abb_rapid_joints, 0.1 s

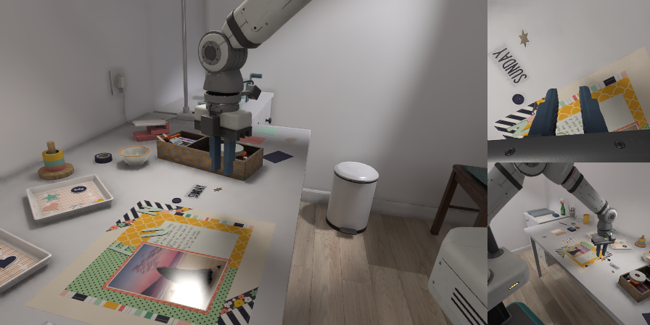R joints -58 45 85 0 51 97, 388 521 839, -1 -1 -100, -64 -77 1, 23. Torso joints 446. Camera -210 505 1106, 92 -4 -39, -3 -100 4
MoveAbsJ [-57.8,45.3,84.7,0.2,50.8,97.1], vmax, fine, tool0;
g_MoveTo 22.8;
Set_torso [446.0];

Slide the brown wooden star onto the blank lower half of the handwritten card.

MoveAbsJ [-54.8,51.3,78.0,-0.1,50.8,101.9], vmax, fine, tool0;
